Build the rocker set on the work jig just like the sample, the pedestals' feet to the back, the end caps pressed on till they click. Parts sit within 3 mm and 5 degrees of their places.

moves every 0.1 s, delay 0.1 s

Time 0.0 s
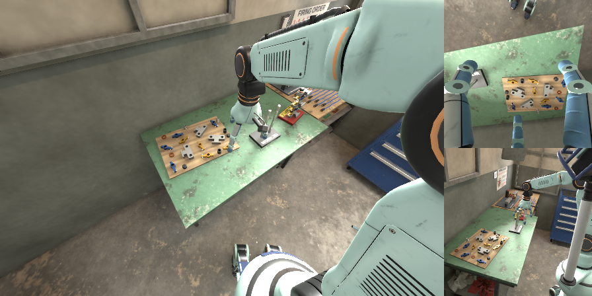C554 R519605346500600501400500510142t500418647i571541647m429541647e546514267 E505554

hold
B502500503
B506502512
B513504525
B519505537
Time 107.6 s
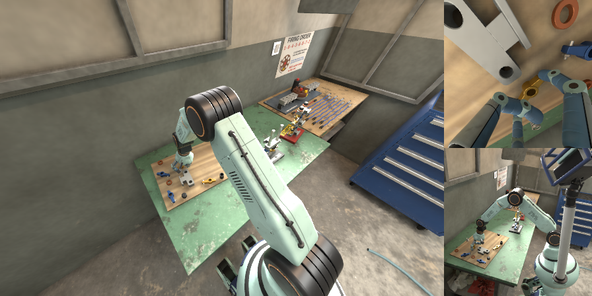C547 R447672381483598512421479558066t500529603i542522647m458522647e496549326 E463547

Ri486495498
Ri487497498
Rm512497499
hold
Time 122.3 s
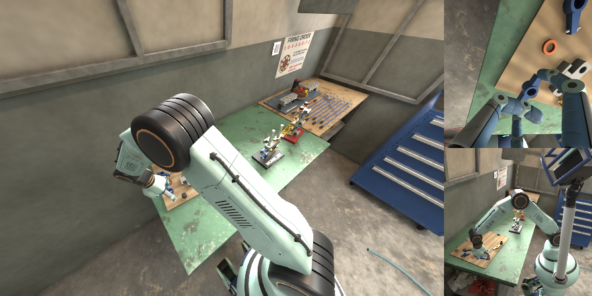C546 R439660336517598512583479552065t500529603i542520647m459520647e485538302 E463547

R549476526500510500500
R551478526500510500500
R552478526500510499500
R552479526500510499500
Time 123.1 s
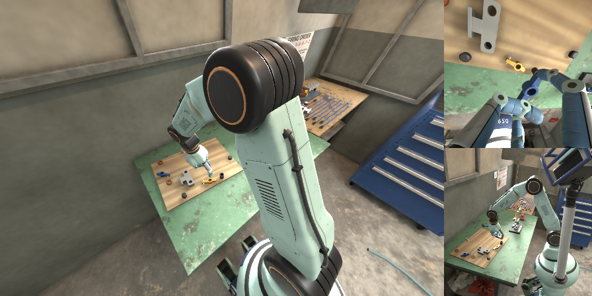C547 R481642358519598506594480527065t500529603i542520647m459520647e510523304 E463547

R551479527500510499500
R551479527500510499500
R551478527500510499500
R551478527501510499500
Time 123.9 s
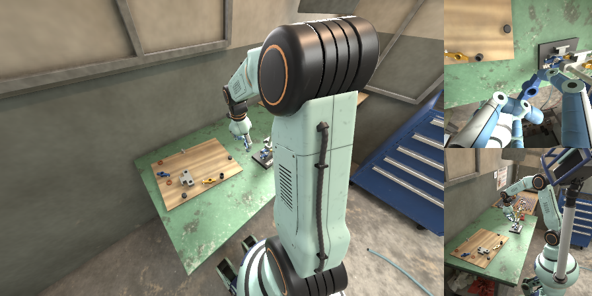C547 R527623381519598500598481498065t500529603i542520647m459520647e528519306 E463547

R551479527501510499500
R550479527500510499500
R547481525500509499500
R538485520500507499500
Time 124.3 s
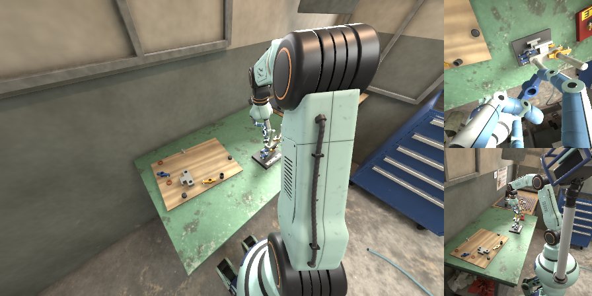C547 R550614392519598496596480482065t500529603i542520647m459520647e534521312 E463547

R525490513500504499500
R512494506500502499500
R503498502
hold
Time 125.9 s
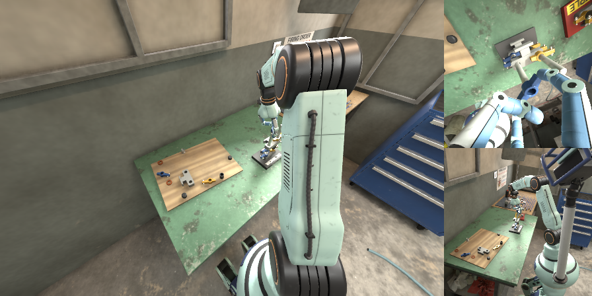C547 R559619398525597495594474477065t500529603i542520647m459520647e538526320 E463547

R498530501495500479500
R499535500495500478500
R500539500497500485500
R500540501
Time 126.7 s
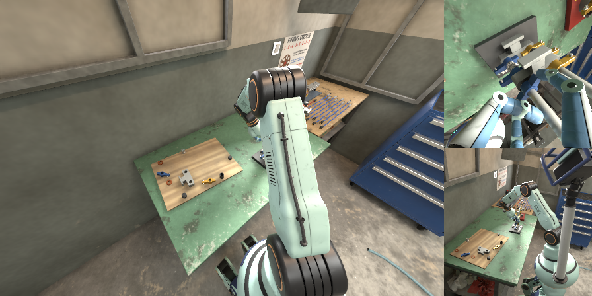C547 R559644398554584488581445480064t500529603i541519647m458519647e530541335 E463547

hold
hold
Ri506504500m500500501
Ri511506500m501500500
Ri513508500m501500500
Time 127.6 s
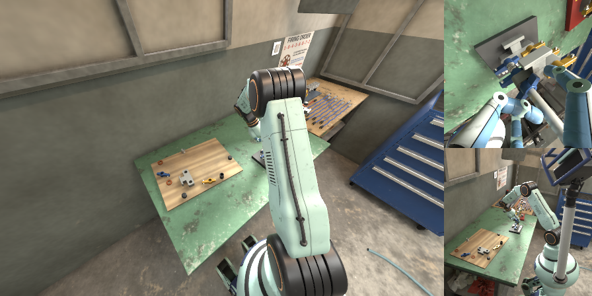C547 R559644398553584488581445480073t500528603i552526648m457519648e530541335 E463547

Ri496498500
R500501500
hold
R500500500
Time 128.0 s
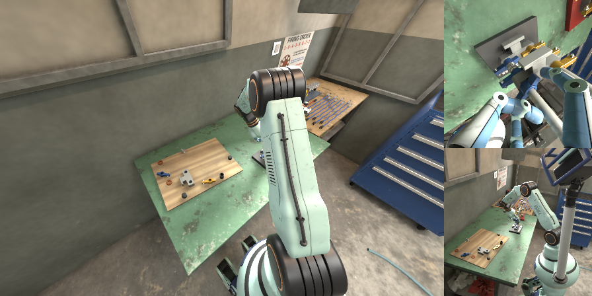C547 R559644398553584488581445480069t500529603i547523648m457519648e530541335 E463547

hold
hold
R500498501505500499500
R501496502509500497500
R500496502511504496500
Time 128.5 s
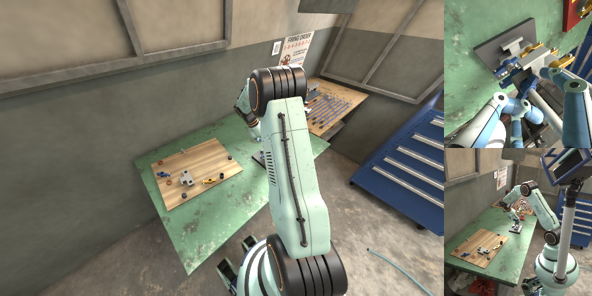C547 R559644398554583492580445477070t500529603i546522648m456519648e530540334 E463547

R500497502511510497500
R501498504506517498500
R502499506502524499500
R502500508500528500500
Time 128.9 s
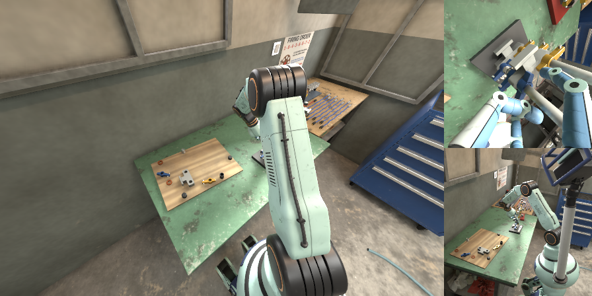C546 R560642400556582488569446451070t500528603i546522648m455520648e530542336 E463547

R502500507500529500500
R503501506500526500500
R504501505500522500500
R502501503500513500500
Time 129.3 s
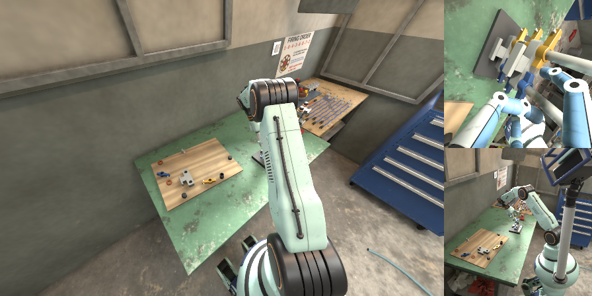C547 R560643401548582470548446430070t500529603i546522648m455520648e533550342 E463547

hold
hold
hold
R497499498
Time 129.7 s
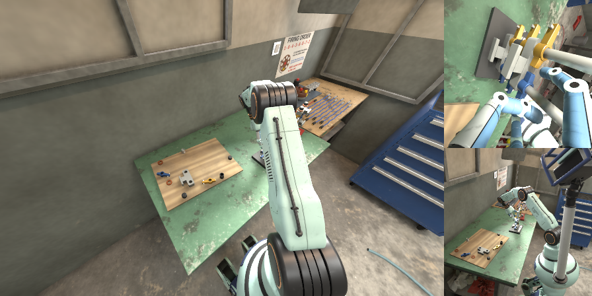C546 R561643402546582466542446427070t500528603i546522648m455520648e534553345 E463547

R494497495
R494490495
R496483497i499502500
R498479499i499503499
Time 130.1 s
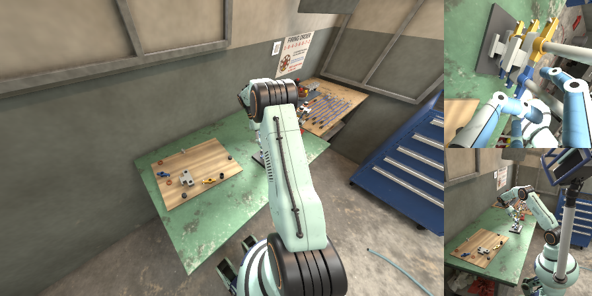C547 R559640400546582466542447427069t500529603i546522648m458519648e533551343 E463547

R499481499
R500489500i500502499
hold
hold
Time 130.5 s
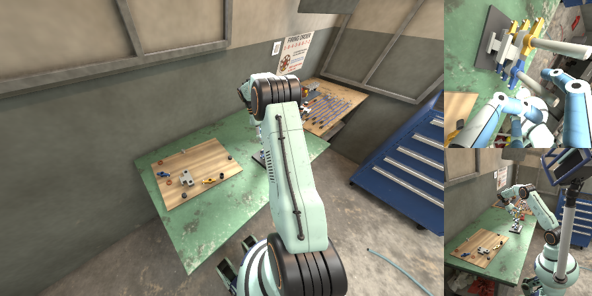C546 R558633400546582466543447427069t500528603i545525647m458519648e533548341 E463547

R486504500501500502500t500489517i482490500m518495499
R470509500503499505500t500454541i480489500
R458514495506498508500t500447540i481490500
R452518487508497510500t500457526i487495499
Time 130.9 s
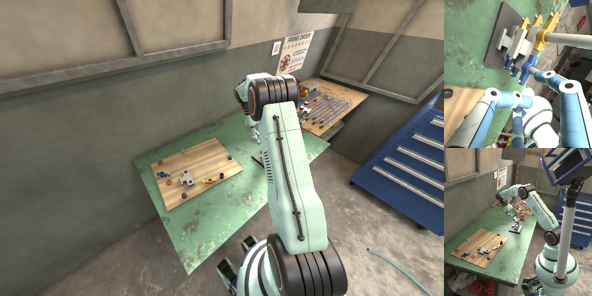C547 R549636400542586470546451426034t500506631i532517647m472516647e531547340 E463547

R452518479508497511500t500480508i495498500
R454519474508497512500t500492502i498499500
R457519470508497512500
R460519466507497512500
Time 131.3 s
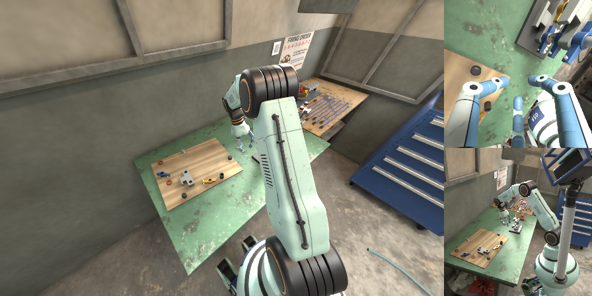C547 R528645391529594482556469424040t500473646i524514647m475514647e524539332 E463547

R461519464507497512500
R462519464507497512500
R463519465507497512500
R466517467506498512500
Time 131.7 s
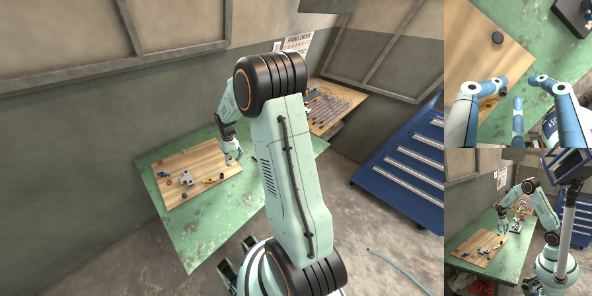C547 R510654375513599494564487424040t500472646i524514647m475514647e521531321 E463547

R474513474505498509500
R483509483503498506500
R491505492
hold
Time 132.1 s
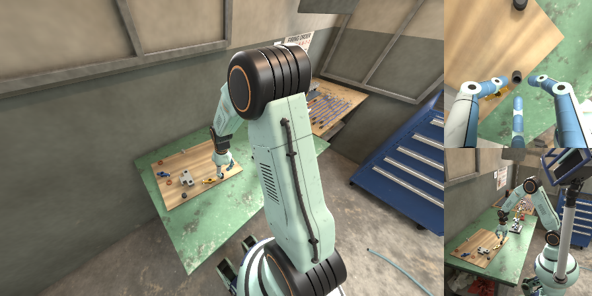C546 R500659365501600501567499426040t500472646i524514647m475514647e518527316 E463547

R500500500500500501500
hold
hold
R500511501
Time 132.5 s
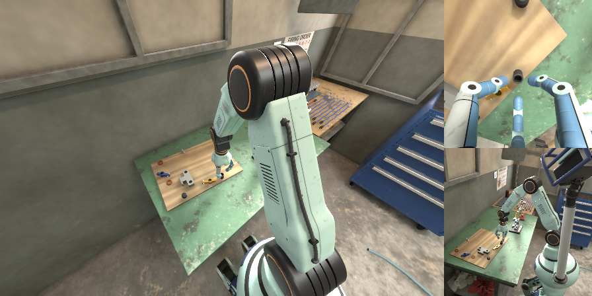C547 R499659365500600501567500426040t500472646i524514647m475514647e518527316 E463547

R500521501499501501500
R500524501
R500520500500500500500
R500511500
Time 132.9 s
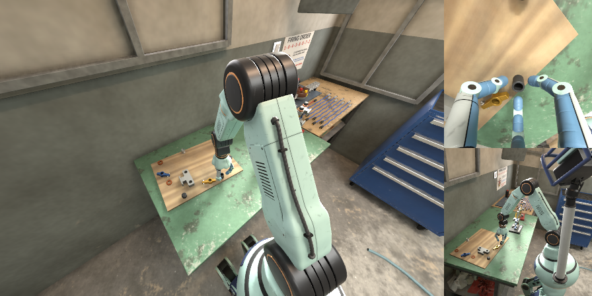C547 R500667365500600500567500425040t500472646i524514647m475514647e517531320 E463547

hold
hold
hold
Rt500504500i495497500m504497500
hold
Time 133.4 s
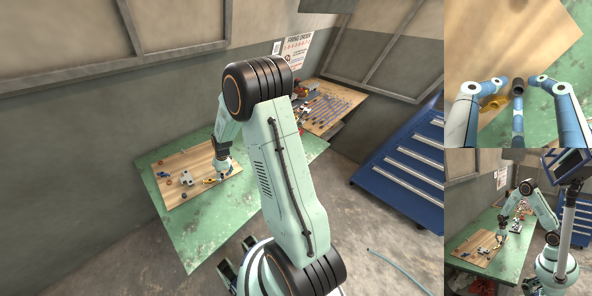C547 R499669366500600500567500426040t500472646i524514647m475514647e516533322 E463547

Rt500504500i495497500m504497500
Rt500504500i495497500m505497500
Rt500504500i495497500m505498500
Rt500504500i495497500m505498500
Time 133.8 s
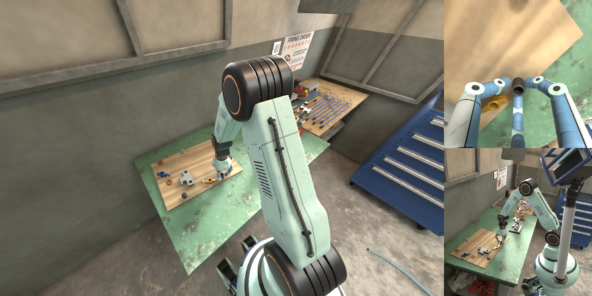C547 R499669366500600500567500426028t500477646i518511647m481511647e516533322 E463547

Rt500504501i495497500m505497500
Rt500504500i495497499m505497499
Rt500505500i498499499m501499499
Rt500503499i495497498m504498498
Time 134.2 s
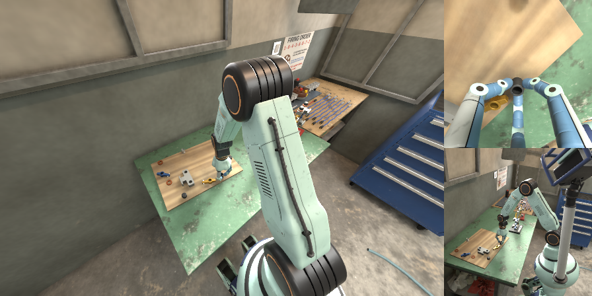C547 R499669366500600500567500426020t500481647i514508648m484509647e516533322 E463547

Rt500506497i491495495m508495496
Rt500508496i487492493m513492494
Rt500508496
Rt500508496m512493494
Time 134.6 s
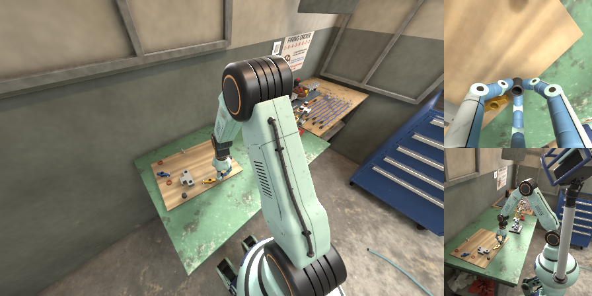C547 R499669366500600500567500426018t500482647i513508647m485509647e516533322 E463547

Rm511494494
Ri489494494
hold
R500493500
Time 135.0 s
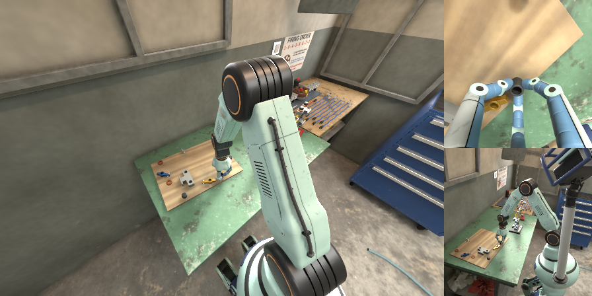C547 R499669366500600500567500426018t500482646i513508647m485509646e516533322 E463547

R500481500
R506470502
R515462507
R525459513
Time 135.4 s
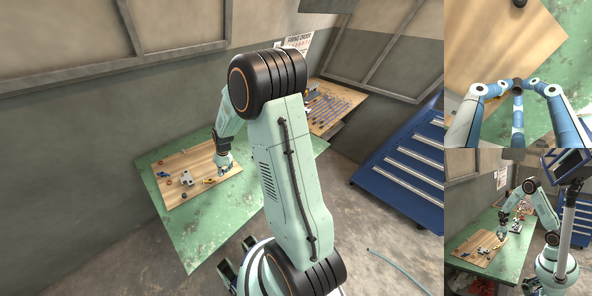C547 R502659366500600500567500426018t500482646i513508647m486509646e518529318 E463547

R534460517
R538461519
R539462520
R540463520
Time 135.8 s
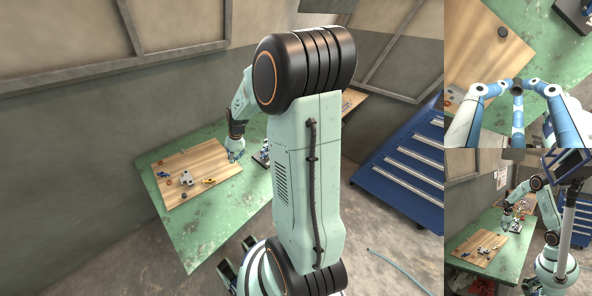C547 R516642374500600500567500425018t500482646i513508647m486509646e527522310 E463547

R540464520
R542465521
R543468522t500509496m510493495
R544469523500500500500
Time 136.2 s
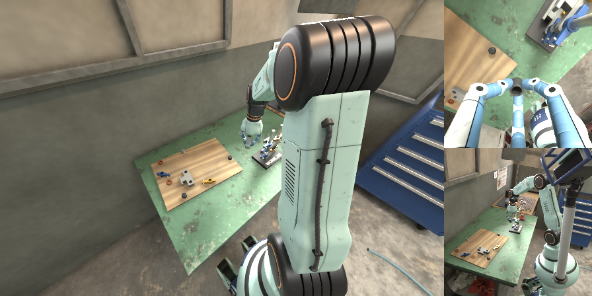C547 R535626383500600500567500426018t500482646i513508647m486509646e533519307 E463547

R545470523
R545472522
R544475522
R538479519
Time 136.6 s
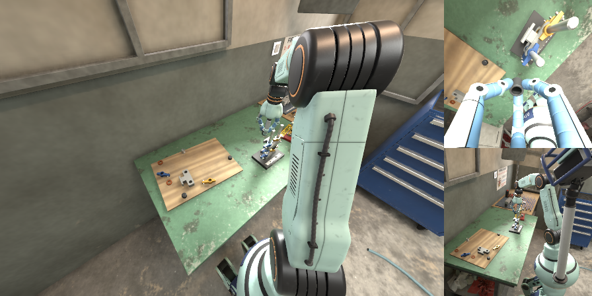C547 R555613393499600500567501426018t500482646i513508647m486509646e540520311 E463547

R528485514
R516491508i490492495m510493495
R506496504
R501499501
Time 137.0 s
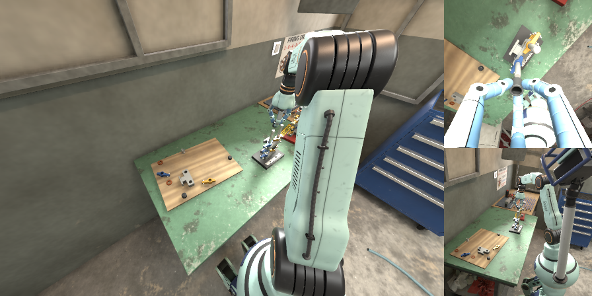C547 R565607398500600500567500425018t500482646i513508647m486509646e545523316 E463547

hold
hold
R500510499
R500519499501500500500
R500519500
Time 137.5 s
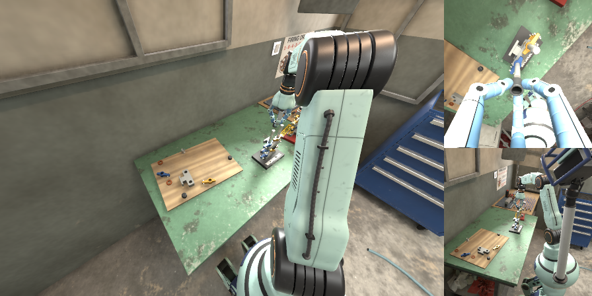C547 R565608398500600500567500425018t500482647i513508647m486509646e545524316 E463547

R500514500
R500507499
R500502500
hold
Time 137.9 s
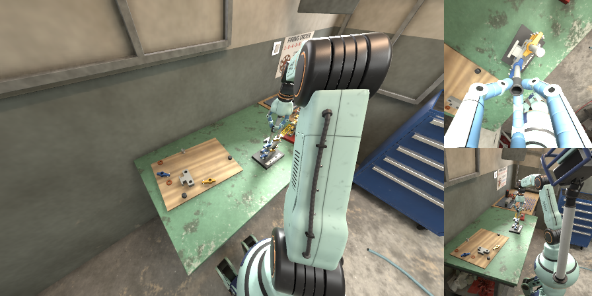C547 R565615398500600501567501426018t500482647i513508647m486509646e545524317 E463547

hold
R500514500
R500529500i490492494m509492495
R500538500
R501539500
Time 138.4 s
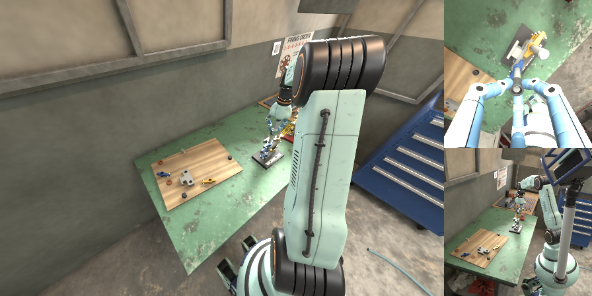C546 R565621398500600501567501426018t500482647i513508647m486508646e545526319 E463547

R500530500
R500520500
R500509500
hold
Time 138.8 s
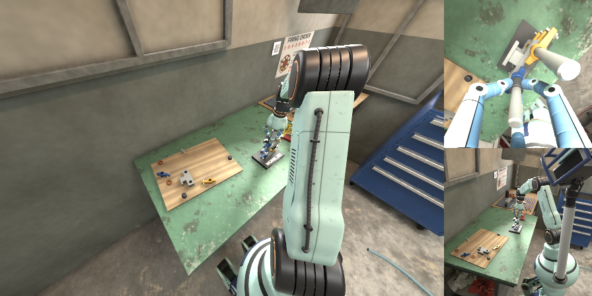C547 R566635398500600501567501426018t500481647i513507647m485508646e546529324 E463547

hold
Rt500507496i494494496m507495496
Rt500503499i498498499m502498499
Rt500499500i501501500m499501500
Rt500497500i503502500m497502500
Rt500495500i504502500m496502500
Rt500489500i512507500m490506500
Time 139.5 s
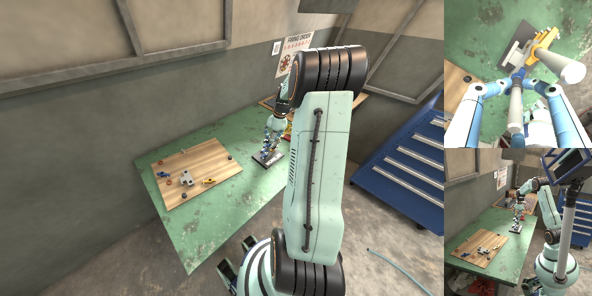C547 R565635398500600501567501426021t500479647i514508647m484509647e546529324 E463547

Rt500493500i510505500m492505500
Rt500497500i507504500m495503500
hold
hold
